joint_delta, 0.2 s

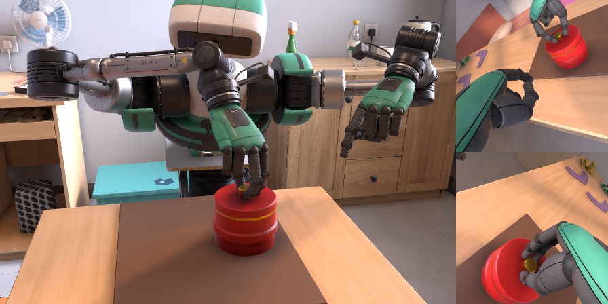R joints 139 31 -92 100 82 -73 52, 611 -4 872, 0 -1 -100, 94 34 0, 19, tips 15 28 125, 26 60 126, 5 64 126, -10 43 56, -22 42 51. L joints 123 72 -70 107 109 -71 -12, 572 224 911, 9 -10 -99, -64 76 -14, 0, tips 33 -78 95, 29 -110 121, 5 -40 64, -10 -37 59, -22 -37 54. Torso joints 44. Base. Camera 1281 -131 1194, -92 13 -36, 14 99 0

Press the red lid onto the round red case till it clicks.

R508497511490512487491503t500499500i500502500m500501500r500500500l500499500 L500501500500500500500500t500500501i499501500m500500500r500500501l500500500 B500500500
